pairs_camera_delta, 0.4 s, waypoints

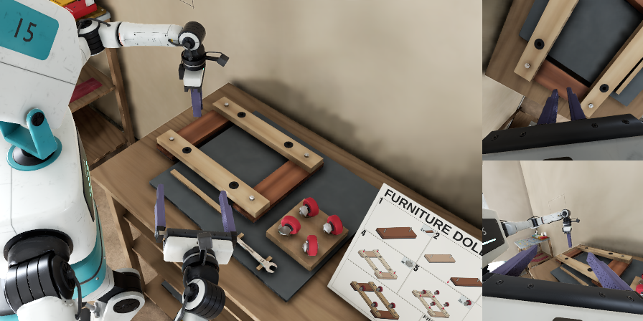R -106 75 1059, -15 -67 73, 94 12 31, 128. L -132 -156 1490, -1 68 73, -6 73 -68, 22. Base. Camera 1076, 1 -69 -73

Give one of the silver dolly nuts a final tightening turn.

R: position x=+0 y=+0 z=+0 | L: position x=-72 y=+52 z=-49 rotation rx=-0.1 ry=-18.8 rz=-19.6 | base forward=+0 left=+0 turn_left=+0.0
